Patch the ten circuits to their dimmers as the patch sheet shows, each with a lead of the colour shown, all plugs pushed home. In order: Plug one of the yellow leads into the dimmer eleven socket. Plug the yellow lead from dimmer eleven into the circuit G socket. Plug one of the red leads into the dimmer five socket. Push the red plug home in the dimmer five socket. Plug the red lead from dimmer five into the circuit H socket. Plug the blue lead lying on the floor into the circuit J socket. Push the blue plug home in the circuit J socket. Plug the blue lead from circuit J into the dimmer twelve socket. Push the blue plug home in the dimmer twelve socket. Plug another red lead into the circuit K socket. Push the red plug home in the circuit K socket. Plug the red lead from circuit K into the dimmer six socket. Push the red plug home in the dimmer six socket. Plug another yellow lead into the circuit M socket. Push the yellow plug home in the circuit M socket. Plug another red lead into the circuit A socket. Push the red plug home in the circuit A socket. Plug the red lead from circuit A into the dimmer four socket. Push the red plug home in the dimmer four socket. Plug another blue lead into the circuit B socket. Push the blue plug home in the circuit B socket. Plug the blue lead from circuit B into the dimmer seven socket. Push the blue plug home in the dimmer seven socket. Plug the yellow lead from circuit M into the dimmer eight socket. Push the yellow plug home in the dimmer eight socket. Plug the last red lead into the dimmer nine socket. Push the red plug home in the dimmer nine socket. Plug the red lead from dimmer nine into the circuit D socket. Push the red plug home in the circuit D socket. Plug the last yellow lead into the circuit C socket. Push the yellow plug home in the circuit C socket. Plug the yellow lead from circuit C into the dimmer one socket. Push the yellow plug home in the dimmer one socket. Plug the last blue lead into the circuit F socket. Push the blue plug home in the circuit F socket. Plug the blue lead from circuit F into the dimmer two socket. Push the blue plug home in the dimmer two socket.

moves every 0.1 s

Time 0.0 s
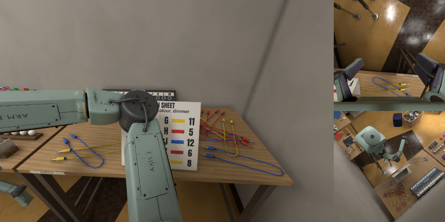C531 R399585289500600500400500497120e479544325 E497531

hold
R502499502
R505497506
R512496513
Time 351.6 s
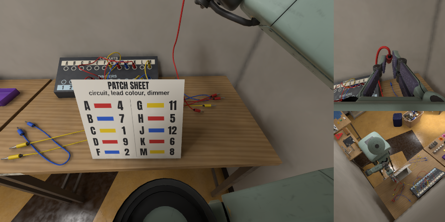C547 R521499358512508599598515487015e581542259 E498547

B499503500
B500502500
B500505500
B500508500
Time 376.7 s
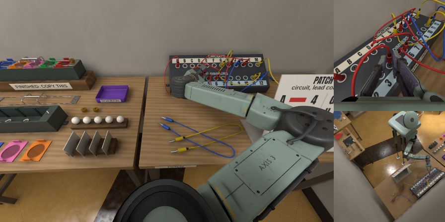C547 R547590401557526578568539438015e576560290 E498547

R500511506
R500513507
R501513507
R501514506
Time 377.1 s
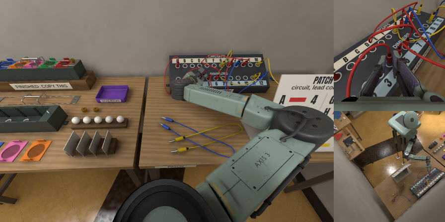C547 R547594404557524578568540438015e575562293 E498547

R501511504
hold
hold
R501504502
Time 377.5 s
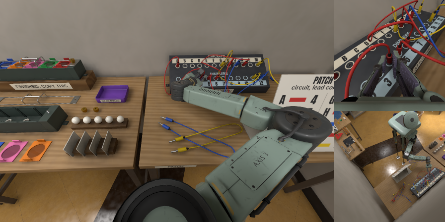C547 R547595405557524579568540438015e575563294 E498547

R501500499
R501498498
R501497498499500501510
R500497498500500500507
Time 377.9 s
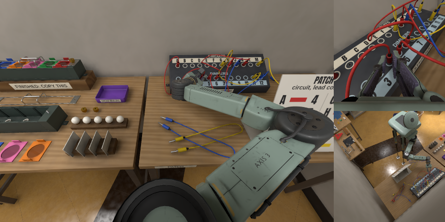C547 R547595404556526578568539438017e575562292 E498547

hold
hold
R501499500
R503491498
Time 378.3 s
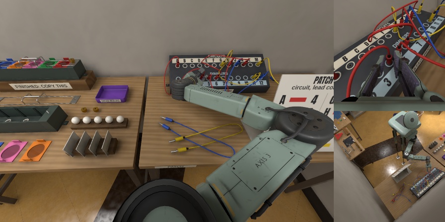C547 R547594404556525579568539438022e575562292 E498547

R505482496
R506479495e503486490
R506481496e502486491
R504488498
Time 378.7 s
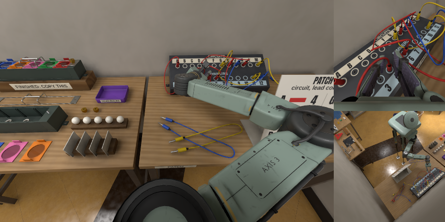C547 R550586402556526578568539438022e576557288 E498547

R501495499
hold
R499499499500500500488
R500499500
R500499500
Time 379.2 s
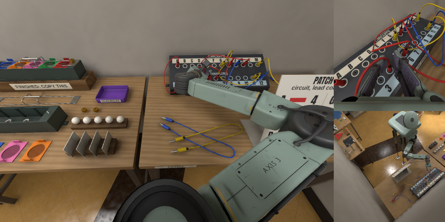C547 R550585402556526578568539438022e576557288 E498547

hold
hold
hold
hold
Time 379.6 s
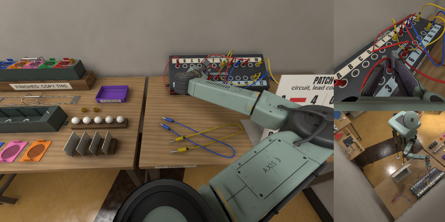C547 R550585402556526578568539438010e576557288 E498547

hold
hold
R500503501
R501506503
R501510504
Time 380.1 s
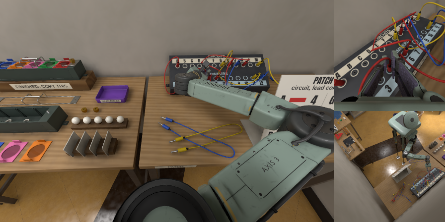C547 R550587403556526578568539438010e576558289 E498547

R501512505
R500512506
R500515507
R500516508
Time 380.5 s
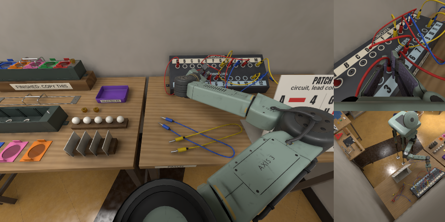C547 R550590404557524578568539438009e576560291 E498547

R500516508
R500516509
R500516509
hold
hold
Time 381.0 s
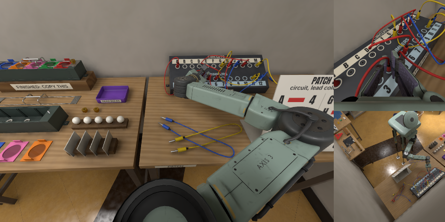C547 R550590405558524578568539438009e576561292 E498547

R500510506
R500505502e501495496
R500502501
R500501500500499501519
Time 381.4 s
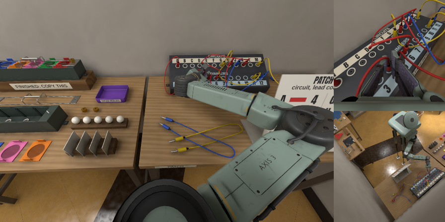C547 R550589404557525578568539438009e576559290 E498547

R500501500
hold
hold
hold
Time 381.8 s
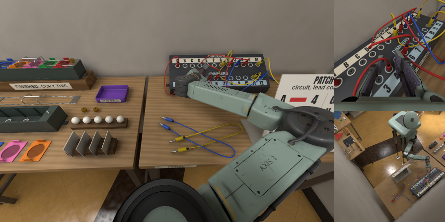C547 R550590404556525579568540438029e576559290 E498547

hold
R500499499
R498498496499500501500
R495497491498501501500
R490495483496501502500
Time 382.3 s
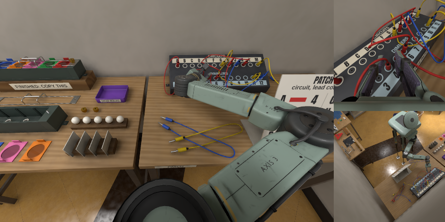C547 R549589402556527578567539437029e576558289 E498547

R487491476495500503500
R490488474496494504500
R496487478497488506500
R499488482495485511500e516495453
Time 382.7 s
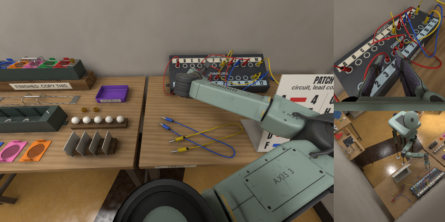C547 R545584392548535581570540441029e580556279 E498547

R499489485491483515500
R497489486490483517500
R496488485490485519500
R495487484490488520500
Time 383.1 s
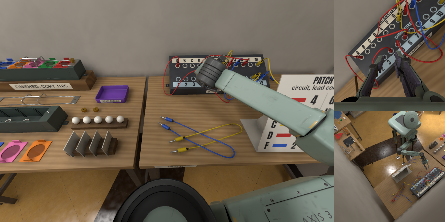C547 R544580385517555582571551452029e584555260 E498547

R493488483489492521500
R491489482489496523500
R490491482489499524500
R489493481488503524500
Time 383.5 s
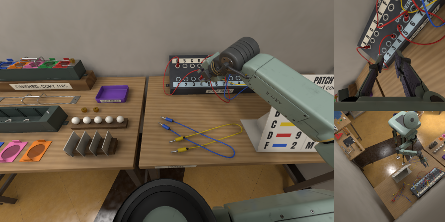C547 R540575377490567573555565448029e585557254 E498547

R488494482487505522500
R487495482486507521500
R487497482485508520500
R486499481484509519500
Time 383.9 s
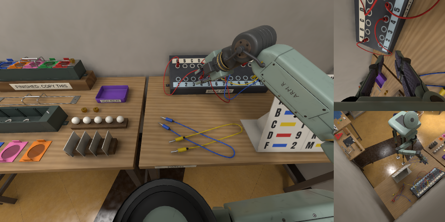C547 R534572369473575561527566430029e585558254 E498547

R485500481483510517500
R484503482482511515500
R483505482481512513500
R484506482480513510500
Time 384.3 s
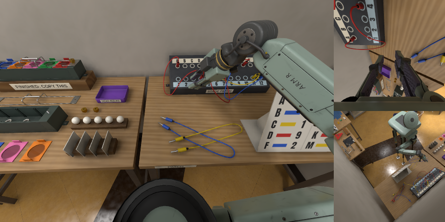C547 R527573360463581546499549413029e584554255 E498547

R485508482479513508500
R485511483479513506500
R485514484479514505500
R485517484479514505500
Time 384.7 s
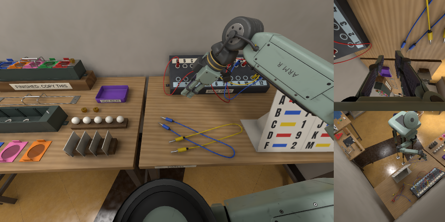C547 R520578353462589526476518405029e582545258 E498547

R486520485480513505500
R486528486481511504500
R488533488483508503500
R492532492488505501500
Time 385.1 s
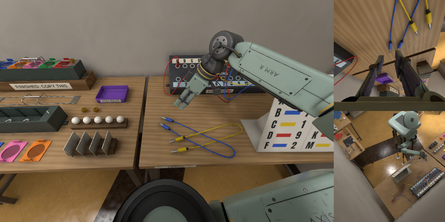C547 R514589347459591507460489409029e580543262 E498547

R496529495493502500500
R498521497497500500500
R499514499
R500508500499500500500
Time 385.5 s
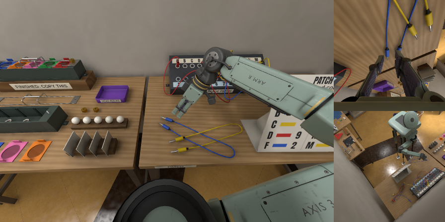C547 R513599345459591502458483411029e580545265 E498547

R500504500
hold
hold
hold
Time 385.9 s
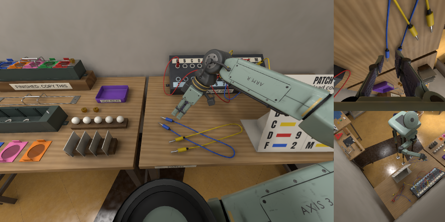C547 R513600345459591501458482411029e580545265 E498547

R497503501500500503500
R494507503500501507500
R493509504499503512500
R493510503499504515500
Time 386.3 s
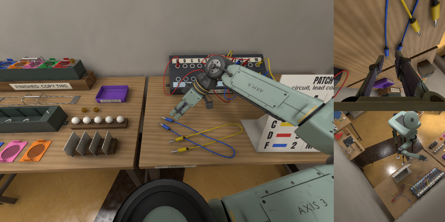C547 R510603347447585502458476412029e582551265 E498547

R494513503499504515500
R494515503500503514500
R493520503500502509500e505530499
R494522503
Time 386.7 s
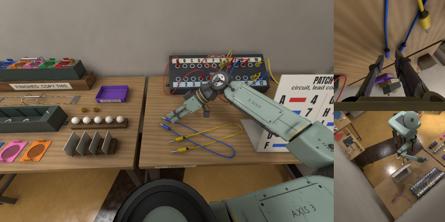C547 R507611348434575504460469414029e585565263 E498547

R496518502
R498511501
R499505500
hold
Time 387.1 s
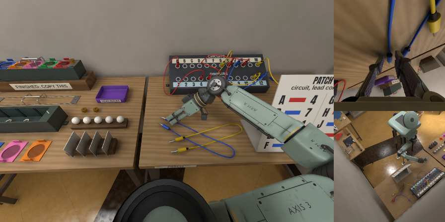C547 R507615349434575504459469414029e586567265 E498547

hold
R499503500499500500471
hold
hold
hold
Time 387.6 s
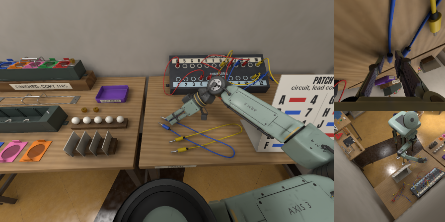C547 R507615349434575504459469414028e586567264 E498547

hold
hold
R499501499
hold
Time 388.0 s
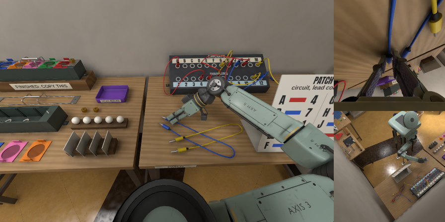C547 R507615349434575504459469414015e586567265 E498547

hold
hold
hold
hold
R500496500501500500500
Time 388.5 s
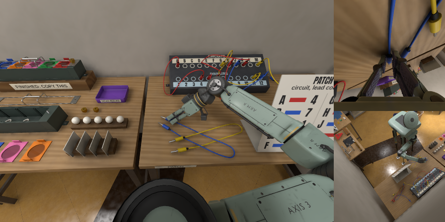C547 R506615349434575504459468414015e586567265 E498547

R500491500502500500500
R501482502503499500500
R501473503505499499500
R502465506509500497500
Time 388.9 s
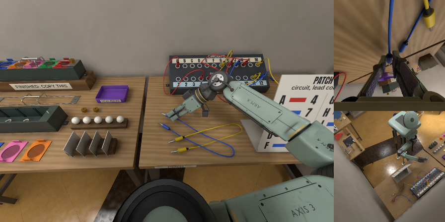C547 R507608349435575507460473412015e585564263 E498547

R503458508512500494500
R505456509513499491500e495474496
R506456510514498489500
R507458511515498488500
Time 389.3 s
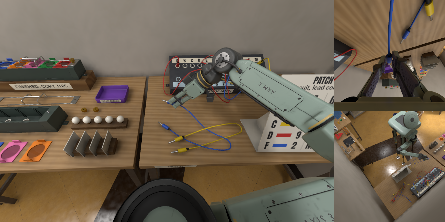C547 R509591353443580519459492409015e584552260 E498547

R508458510515499487500
R509458509514500487500
R509457510515500487500e492477492
R509456509515499487500e496490498
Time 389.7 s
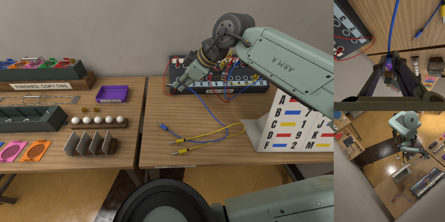C547 R513570357462584539462525411015e580540257 E498547

R510457508514499488500e498495500
R511456508515500489500e499499502
R510455508516500489500e498497500
R510456507516499489500e499499502
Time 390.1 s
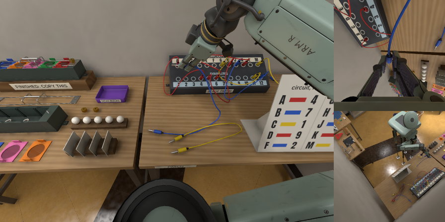C547 R517550361476578557470550419015e579538257 E498547

R511456507516499489500e500501503
R511456506516499489500e499497499
R510457505516499488500e498494496
R510457505517499488500e500501503
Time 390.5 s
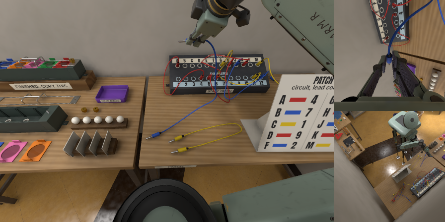C547 R521533363486568572481570431015e578537257 E498547

R510457505517499488500e501503504
R511456505517499487500
R509456503516499486500e499498502
R509456502515500486500e499501508
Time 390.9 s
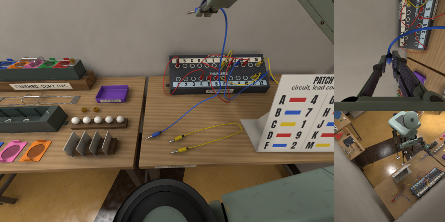C547 R527511365498547588500588453015e578537259 E498547

R510458504515501485500e498498506
R510456503515502484500e498499510
R509456501515502485500e497497509
R509457502514503485500e496496510
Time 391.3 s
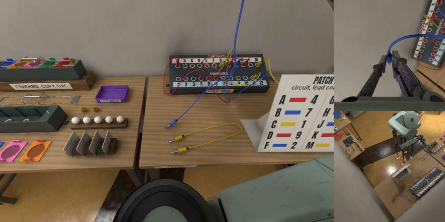C547 R531492366508526596521594473015e577536262 E498547

R508456502513504485500e495496513
R507456501512504487500e494495513
R507459500511503490500e495497515
R506467500508502492500e495497512
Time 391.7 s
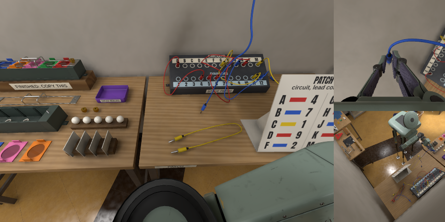C547 R534473366516507598538592487015e575534269 E498547

R505474501505502494500e495494506
R502483501504502496500e496496505
R502488500e498499507
R501494500501500499500e499503509
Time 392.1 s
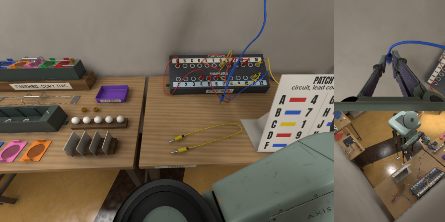C547 R536464367519500598544589491015e573532272 E498547

R501496500501500499500e499504509
Re499502505
R500500500
hold
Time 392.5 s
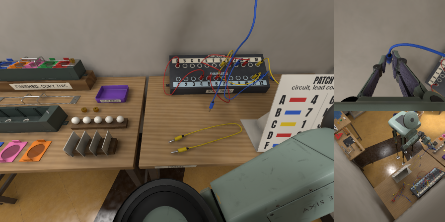C547 R536463366519499598545589492015e573533274 E498547

hold
hold
hold
hold
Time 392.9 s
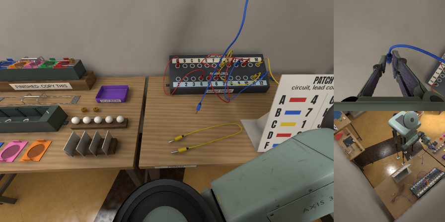C547 R536463366519499598545589492015e573533274 E498547

hold
hold
hold
hold
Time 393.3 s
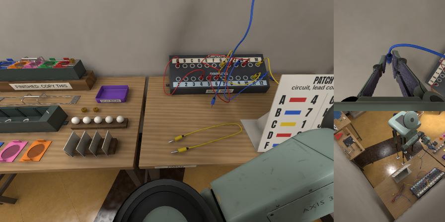C547 R536463366519499598545589492015e573533274 E498547

hold
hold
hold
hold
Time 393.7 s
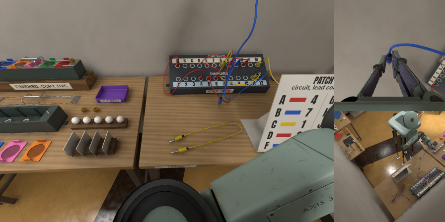C547 R536463366519499598545589492015e573533274 E498547

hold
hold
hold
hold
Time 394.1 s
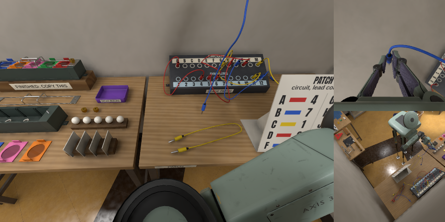C547 R536463366519499598545589492015e573533274 E498547

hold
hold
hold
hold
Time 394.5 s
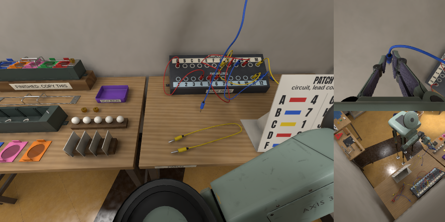C547 R536463366519499598545589492015e573533274 E498547

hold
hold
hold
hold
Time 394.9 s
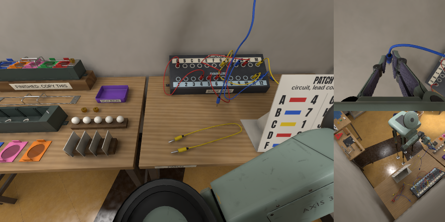C547 R536463366519499598545589492015e573533274 E498547

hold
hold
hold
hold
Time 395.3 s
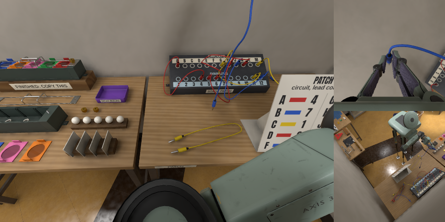C547 R536463366519499598545589492015e573533274 E498547

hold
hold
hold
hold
